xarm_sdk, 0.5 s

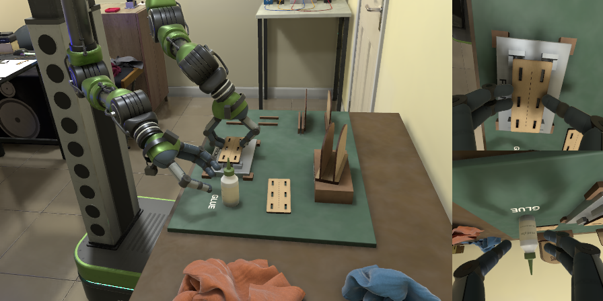R 492 -485 78, 82 7 -57, -8 100 1, 52, tips 0 -35 145, 12 34 146, -12 34 146. L 495 -283 44, 0 0 -100, 100 7 0, 40, tips 0 29 129, 12 -28 130, -12 -28 130. Base. Camera 737 -1186 561, -24 84 -49, 97 25 -5
right.set_servo_cartesian([491.9, -485.1, 78.5, 179.4, 55.1, -175.9])
right.set_gripper_position(347)
right.move_thumb(0.0, -34.9, 145.5)
right.move_index(11.5, 33.7, 146.5)
right.move_middle(-11.5, 33.7, 146.5)
left.set_servo_cartesian([494.6, -283.3, 44.4, 179.9, -0.2, 94.3])
left.set_gripper_position(268)
left.move_thumb(0.0, 28.9, 128.8)
left.move_index(11.5, -28.0, 130.4)
left.move_middle(-11.5, -27.9, 130.3)
base.move(0.0, 0.0, 0.0)

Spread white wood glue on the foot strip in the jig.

right.set_servo_cartesian([516.1, -482.9, 66.6, 179.7, 55.0, -175.7])
right.set_gripper_position(349)
right.move_thumb(0.0, -34.9, 145.0)
right.move_index(11.5, 34.7, 146.5)
right.move_middle(-11.5, 34.7, 146.5)
left.set_servo_cartesian([495.5, -281.5, 38.3, 179.9, 0.5, 94.3])
left.set_gripper_position(167)
left.move_thumb(0.0, 25.4, 127.8)
left.move_index(11.5, -25.6, 129.4)
left.move_middle(-11.5, -25.5, 129.3)
base.move(0.0, 0.1, 0.0)
